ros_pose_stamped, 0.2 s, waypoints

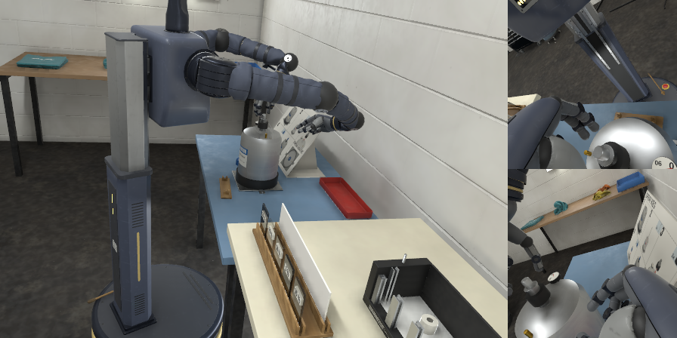R 553 -81 992, -73 46 -50, 54 84 0, 16, tips 15 25 124, 16 68 126, 6 44 74, -10 40 66, -21 39 60. L 457 39 1032, 0 0 -100, 97 25 0, 49, tips 20 -15 124, 24 -80 125, 5 -78 125, -10 -42 57, -22 -41 52. Base. Camera -510 -1206 1502, 55 72 -42, 82 -56 10
right_pose: {position: {x: 0.5534, y: -0.0812, z: 0.9920}, orientation: {x: -0.243, y: -0.833, z: -0.139, w: 0.478}}
right_gripper: {position: 0.0158}
right_thumb: {thumb_x: 0.0151, thumb_y: 0.0252, thumb_z: 0.1240}
right_index: {index_x: 0.0156, index_y: 0.0682, index_z: 0.1256}
right_middle: {middle_x: 0.0061, middle_y: 0.0439, middle_z: 0.0742}
right_ring: {ring_x: -0.0096, ring_y: 0.0403, ring_z: 0.0659}
right_little: {little_x: -0.0214, little_y: 0.0390, little_z: 0.0598}
left_pose: {position: {x: 0.4573, y: 0.0392, z: 1.0319}, orientation: {x: 0.611, y: 0.791, z: 0.001, w: 0.002}}
left_gripper: {position: 0.0490}
left_thumb: {thumb_x: 0.0201, thumb_y: -0.0152, thumb_z: 0.1242}
left_index: {index_x: 0.0235, index_y: -0.0801, index_z: 0.1254}
left_middle: {middle_x: 0.0051, middle_y: -0.0783, middle_z: 0.1250}
left_ring: {ring_x: -0.0102, ring_y: -0.0425, ring_z: 0.0570}
left_little: {little_x: -0.0220, little_y: -0.0412, little_z: 0.0516}
base: {forward: 0.0000, left: 0.0000, turn_left: 0.000}

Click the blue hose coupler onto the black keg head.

right_pose: {position: {x: 0.5530, y: -0.0816, z: 0.9924}, orientation: {x: -0.245, y: -0.834, z: -0.134, w: 0.476}}
right_gripper: {position: 0.0153}
right_thumb: {thumb_x: 0.0152, thumb_y: 0.0242, thumb_z: 0.1240}
right_index: {index_x: 0.0157, index_y: 0.0671, index_z: 0.1255}
right_middle: {middle_x: 0.0060, middle_y: 0.0440, middle_z: 0.0744}
right_ring: {ring_x: -0.0096, ring_y: 0.0402, ring_z: 0.0660}
right_little: {little_x: -0.0212, little_y: 0.0390, little_z: 0.0591}
left_pose: {position: {x: 0.4522, y: 0.0670, z: 1.0519}, orientation: {x: 0.614, y: 0.790, z: 0.002, w: 0.001}}
left_gripper: {position: 0.0577}
left_thumb: {thumb_x: 0.0167, thumb_y: -0.0101, thumb_z: 0.1241}
left_index: {index_x: 0.0235, index_y: -0.0833, index_z: 0.1253}
left_middle: {middle_x: 0.0056, middle_y: -0.0820, middle_z: 0.1248}
left_ring: {ring_x: -0.0102, ring_y: -0.0411, ring_z: 0.0616}
left_little: {little_x: -0.0215, little_y: -0.0403, little_z: 0.0555}
